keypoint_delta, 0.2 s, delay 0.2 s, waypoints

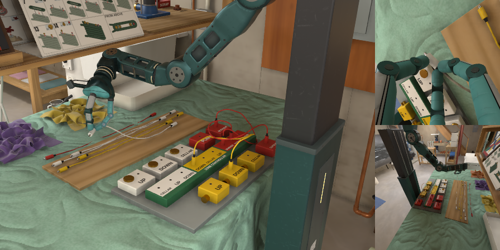R -285 573 1235, -12 87 -47, 22 49 85, 12, tips 0 -23 153, 8 5 150, -8 5 150. Base. Camera 1549, 1 42 91, 100 -2 0

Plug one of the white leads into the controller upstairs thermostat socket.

R509496488494515530488501512i487493491m513493491 B499500500
